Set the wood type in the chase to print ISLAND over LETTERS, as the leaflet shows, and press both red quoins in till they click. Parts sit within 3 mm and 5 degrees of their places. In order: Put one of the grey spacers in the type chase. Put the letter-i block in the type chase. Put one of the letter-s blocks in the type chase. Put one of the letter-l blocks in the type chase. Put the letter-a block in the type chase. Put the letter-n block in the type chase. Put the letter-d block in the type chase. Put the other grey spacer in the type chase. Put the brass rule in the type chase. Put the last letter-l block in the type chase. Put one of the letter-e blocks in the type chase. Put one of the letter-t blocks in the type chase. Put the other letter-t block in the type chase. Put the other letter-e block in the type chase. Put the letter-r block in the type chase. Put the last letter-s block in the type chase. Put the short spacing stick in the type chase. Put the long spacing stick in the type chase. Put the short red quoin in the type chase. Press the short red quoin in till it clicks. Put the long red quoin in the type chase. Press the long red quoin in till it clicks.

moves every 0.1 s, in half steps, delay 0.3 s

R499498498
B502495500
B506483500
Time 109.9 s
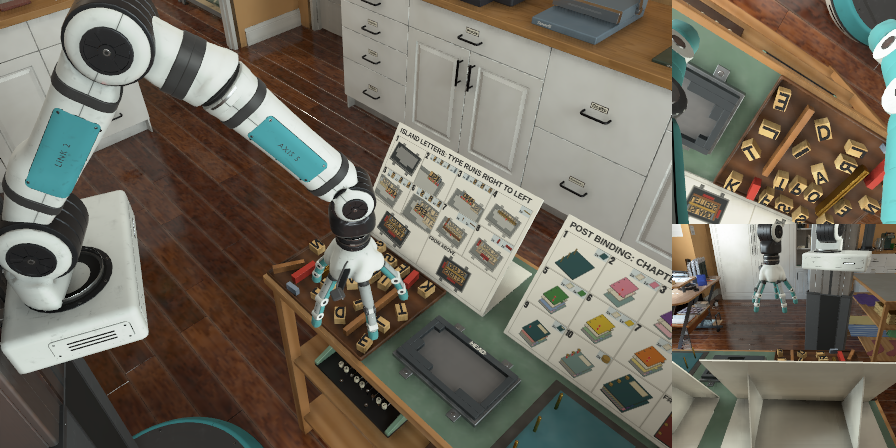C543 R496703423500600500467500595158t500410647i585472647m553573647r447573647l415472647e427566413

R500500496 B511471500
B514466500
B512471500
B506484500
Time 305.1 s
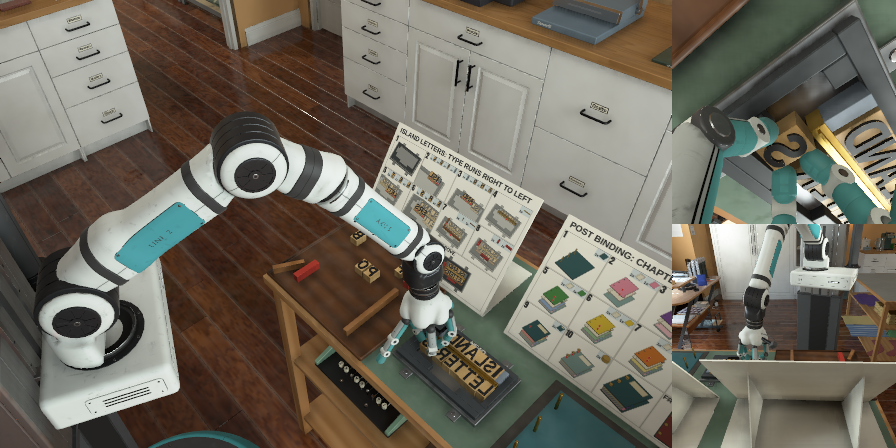C543 R534750429510599488564484424024t500480647i605466635m511516647r488516647l393466635e460615416

Rt500498500
Rm502501500r499502500
Rt500495500m502502500r498503500
R497498499t500495501m502502500r497503500
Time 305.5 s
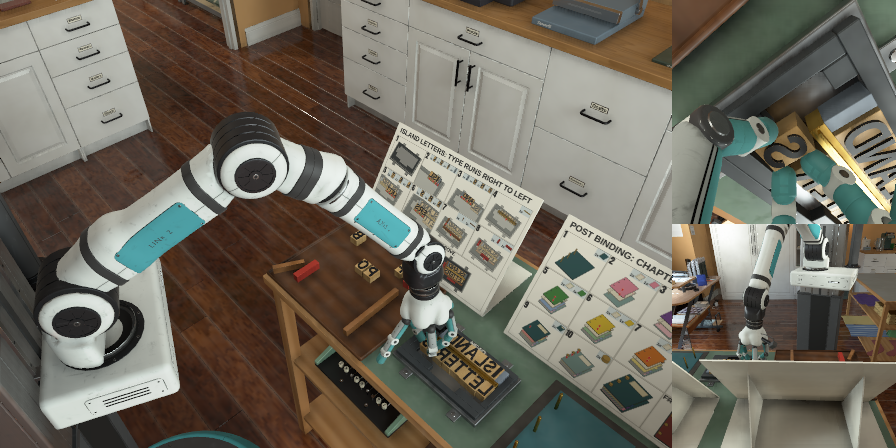C543 R535750429510599488564484424026t500479646i605466635m512517647r488517647l393466635e460615416

Rt500495501r498502500
Rr499501500
Rt500497501
hold
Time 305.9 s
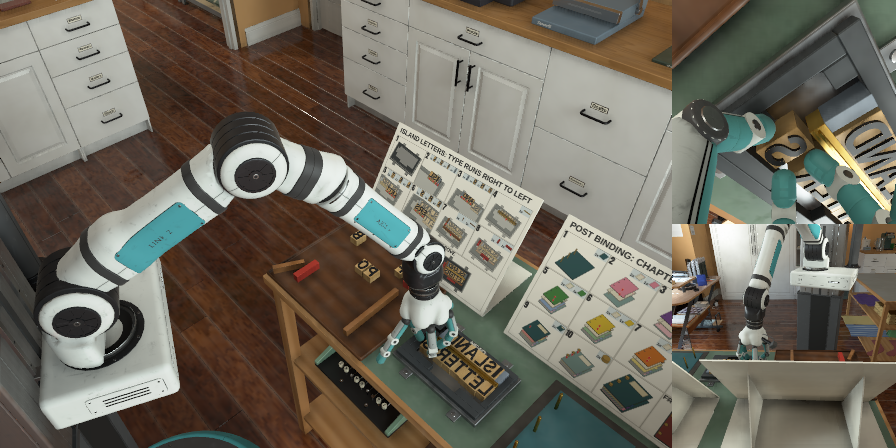C543 R534750429510599488564484424031t500476646i605466635m513519647r486519647l393466635e460615416

R498500501
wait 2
Rt500498502
R497498499497500497500
R498496501493498494500
R501496502490498492500
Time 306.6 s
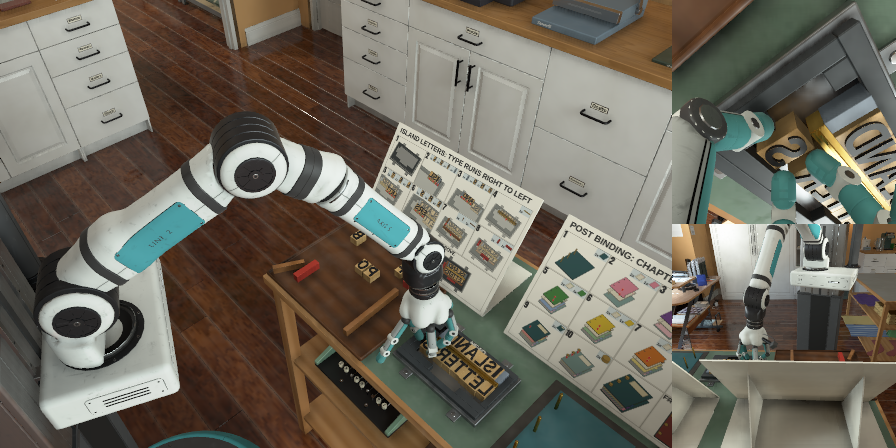C543 R534750429510599488564484424033t500475646i605466635m514519647r485520647l393466635e460615416

R502496499489498490500
R505498496491500491500
R508500490
R511500486t500499500
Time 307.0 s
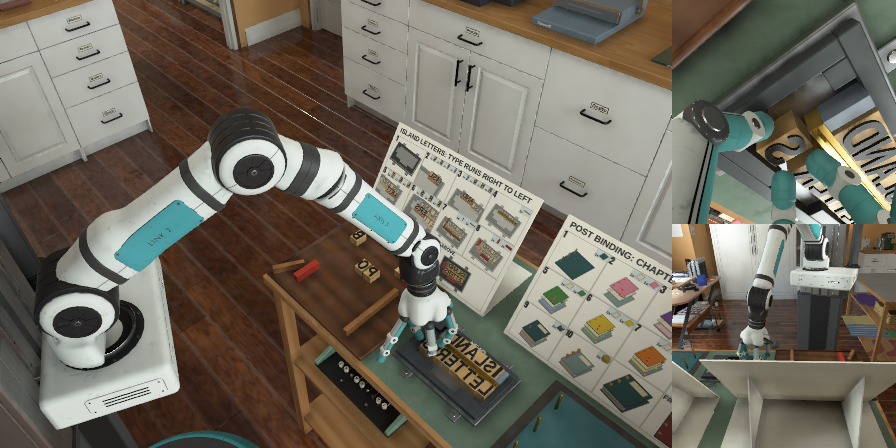C543 R534749430514598484564479426033t500475647i605466635m514519647r485520647l393466635e459614418

R510500484
R509500487
R507500490
R503498492t500501499i501500499l499500499
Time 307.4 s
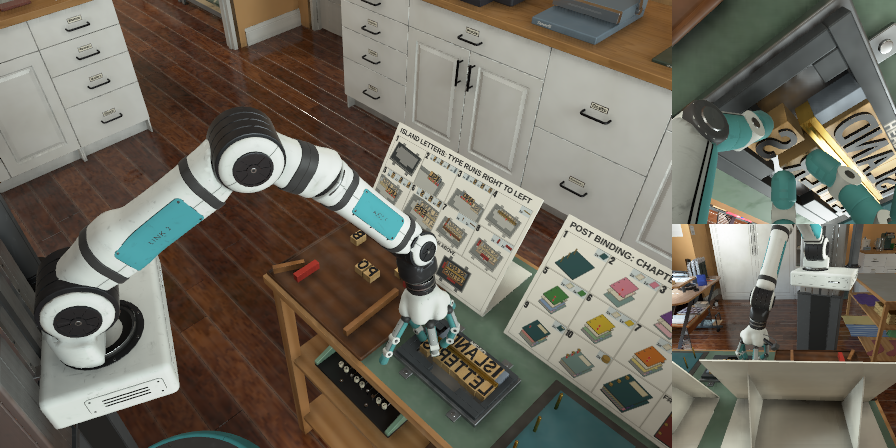C543 R536749429517596480563474427034t500474647i605466635m514519647r485520647l393466635e459614418

R500498496t500502499
Rm500501500
Rt500501500
hold
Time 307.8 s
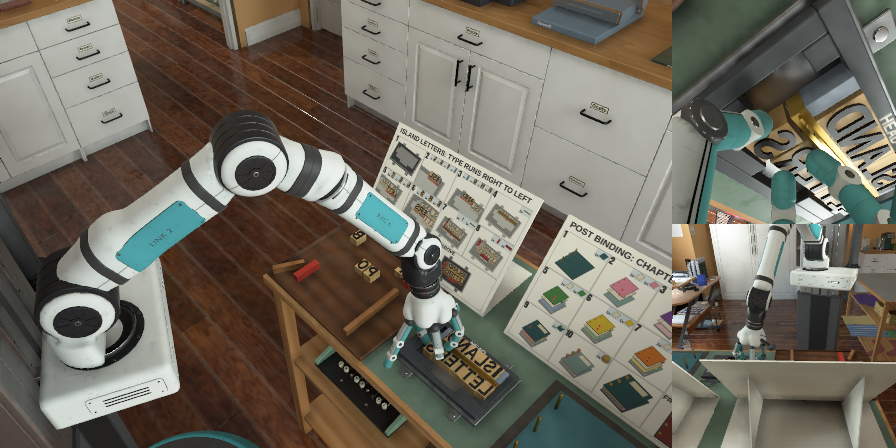C543 R538749426517596480563474427034t500474647i605466635m514519646r485520647l393466635e459615417

hold
R496496500t500503500i507497494m498497500r502497500l495498495
R495492502t500505500m497496500r503496500
R494480505t500505500m497496500r503496500
R494472505t500503499i502500499m499498499r502498499l498499499
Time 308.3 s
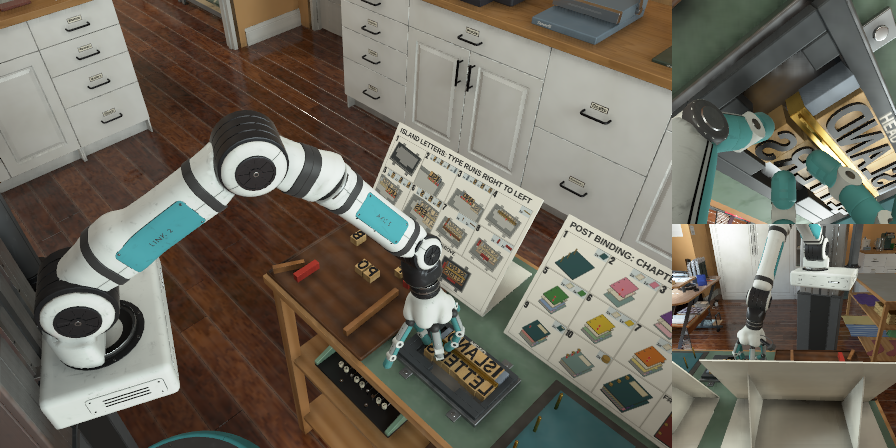C543 R538749426518596480563473427033t500475647i606466635m514520646r485520647l392466634e460615417

R484472509500502500500t500509496i499501502m495493496r505493496l502500502
R473480519503504501500t500501500i500500501m499499500r501499500l500499500
R454486534505506502500t500504498i497501503m498496498r503497498l503501502
R434488549507510501500t500507496i495501504m496494497r504495497l506502505
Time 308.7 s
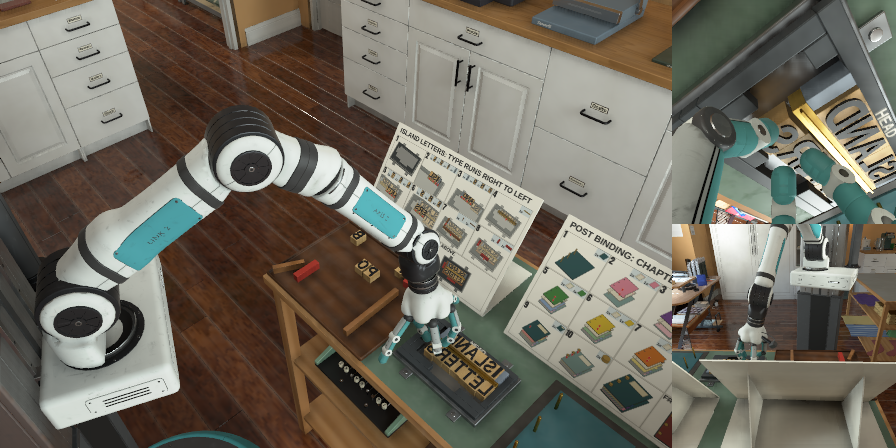C543 R537746428518596480563473427023t500481646i613463629m511516646r488516646l387464629e458612418

R413490565508514503500t500497502i502500498m502502502r499502502l498500499
R397492579511518504500i503499497m503504503r497503503
R391494584511518504500
R389496585511518506500
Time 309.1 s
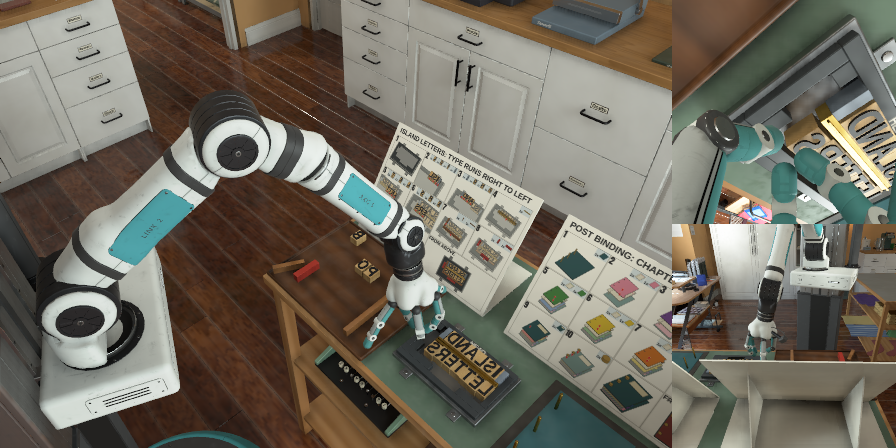C543 R529743433516597482560476424014t500486644i611464631m509512644r491513645l390464631e452607420

R389498585511518506500
R389498585510518507500
R389500585510518507500
R389502585510520508500
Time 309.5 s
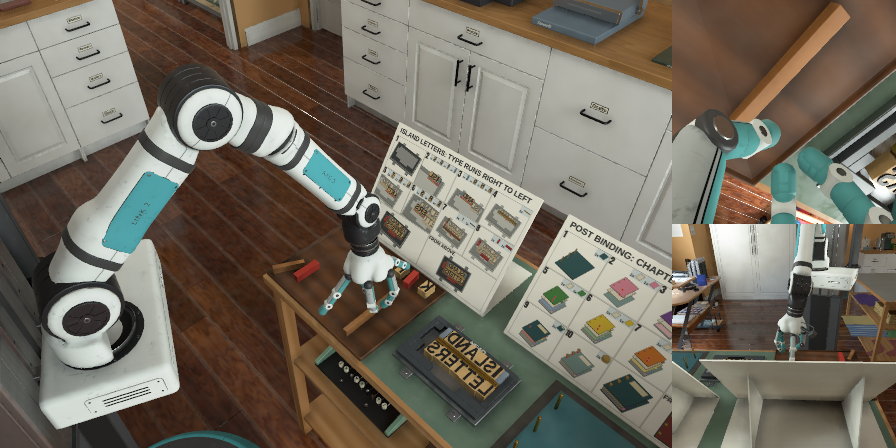C543 R504741454512599488549484414020t500482647i612464630m511515647r489514647l388464630e442600428

R389506585510520508500
R393508583510518507500
R408508572510514507500
R425508558509512505500
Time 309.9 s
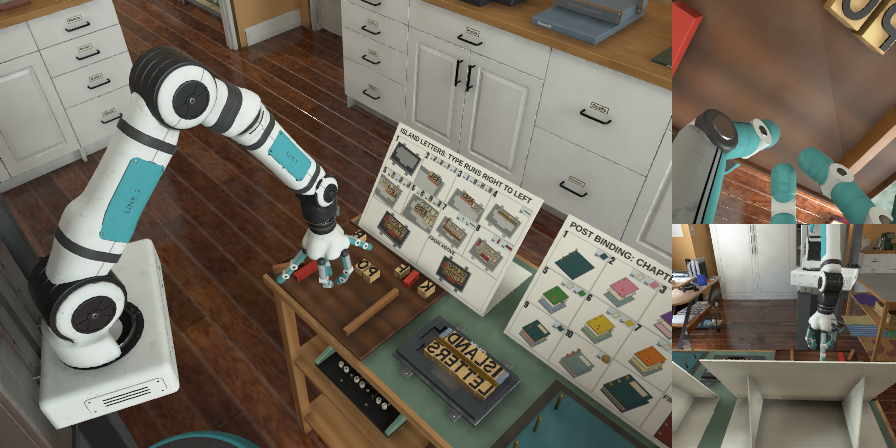C543 R480742473506600493537491407021t500482647i612463630m511515647r489515647l388464630e432597436

R447512539506510504500
R465512525504506505500
R483508512
hold
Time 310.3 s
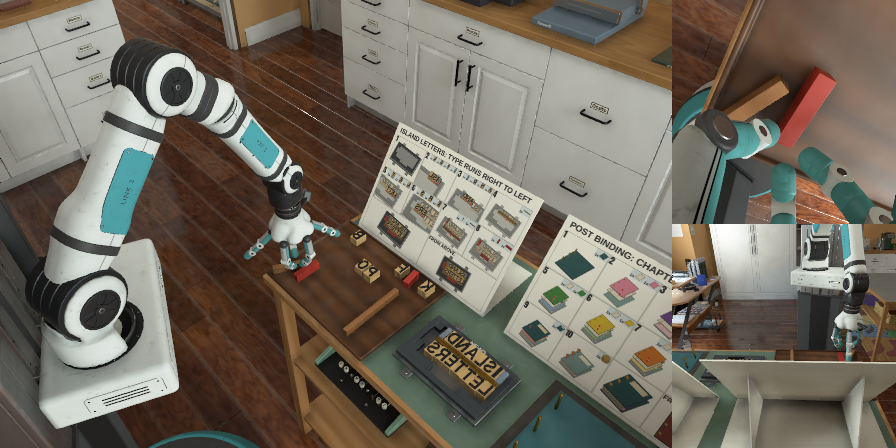C543 R460744489502600499526498403021t500482647i612463630m511515647r489515647l388464630e424597443

hold
hold
R499510498
R501522497500502500500
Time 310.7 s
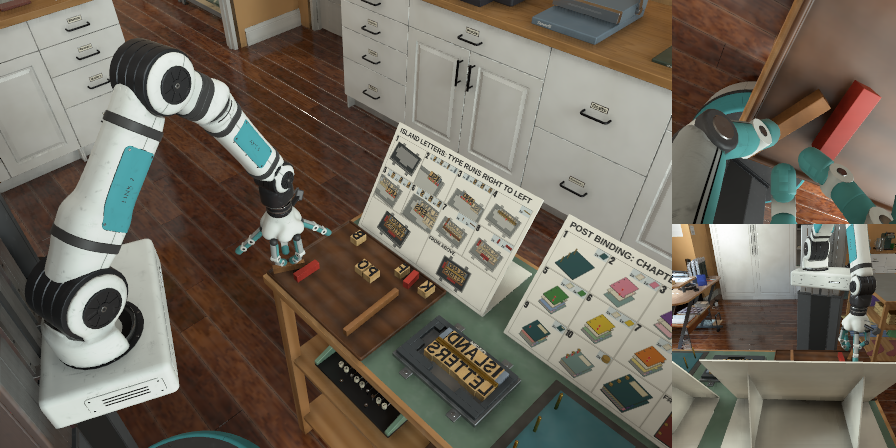C543 R455746493500600500523500403021t500482647i612463630m511515647r489515647l388464630e423598446

R501528497
R499528498
R499520498
R499510498
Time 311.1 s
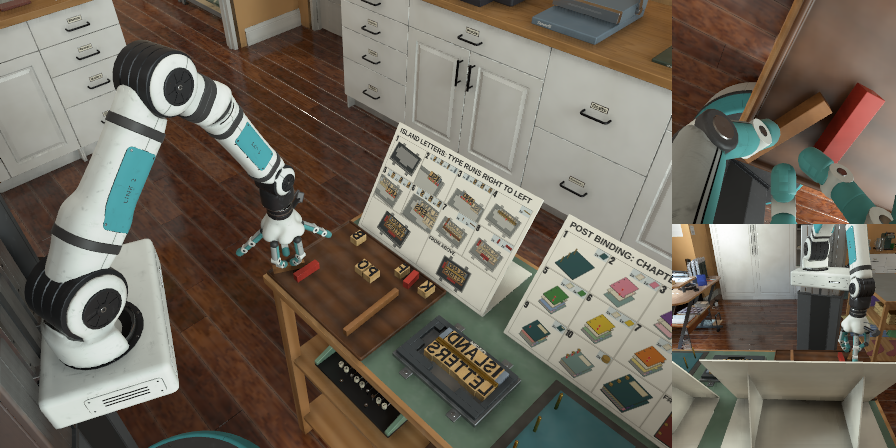C543 R455748493500600500523500403021t500482647i612463629m511515647r489515647l388464630e424600447

R499504498
hold
hold
hold
